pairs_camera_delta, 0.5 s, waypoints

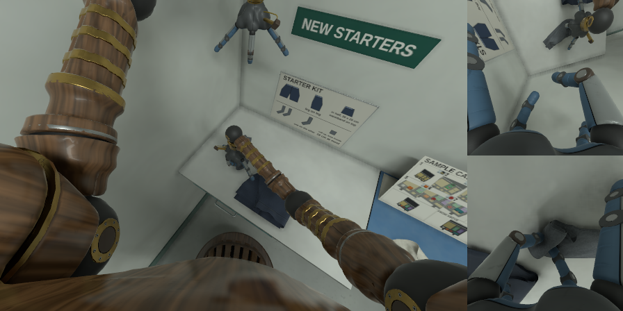R 22 42 1044, 7 51 86, 80 -54 25, 16, tips 0 -17 180, 142 0 161, -1 20 179, -146 0 157. L 73 -432 731, 0 53 85, -11 85 -52, 46, tips 0 32 179, 146 0 157, 0 -33 179, -146 0 158. Base. Head 10 58. Camera 1735, 0 -52 -85

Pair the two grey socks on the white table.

R: position x=+4 y=-2 z=+3 rotation rx=-0.9 ry=-0.8 rz=-0.7 grip=-16 thumb thumb_x=+0 thumb_y=+18 thumb_z=-8 index index_x=+2 index_y=+0 index_z=-2 middle middle_x=+1 middle_y=-20 middle_z=-10 ring ring_x=+4 ring_y=+0 ring_z=+3 | L: position x=+0 y=+0 z=+0 grip=+1 thumb thumb_x=+0 thumb_y=+0 thumb_z=+0 index index_x=+0 index_y=+0 index_z=+0 middle middle_x=+0 middle_y=+0 middle_z=+0 ring ring_x=+0 ring_y=+0 ring_z=+0 | base forward=+0 left=+0 turn_left=+0.0 | head pan=-0.2 tilt=+0.0
